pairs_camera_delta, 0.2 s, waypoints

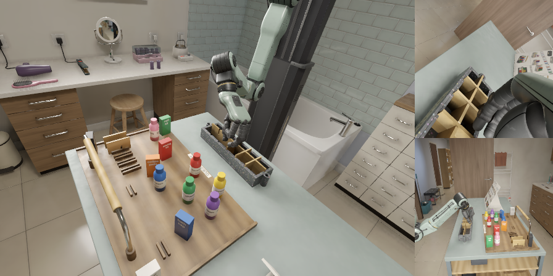R 79 6 738, -27 85 44, 58 51 -64, 17, tips 19 38 149, 31 74 150, 8 75 150, -14 48 80. Base. Camera 527, 12 -79 -61

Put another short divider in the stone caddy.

position x=-37 y=-12 z=-17 rotation rx=+0.1 ry=+0.1 rz=+0.0 grip=+1 thumb thumb_x=+0 thumb_y=+0 thumb_z=+0 index index_x=+0 index_y=+0 index_z=+0 middle middle_x=+0 middle_y=+0 middle_z=+0 ring ring_x=+0 ring_y=+0 ring_z=+0 | base forward=+0 left=+0 turn_left=+0.0
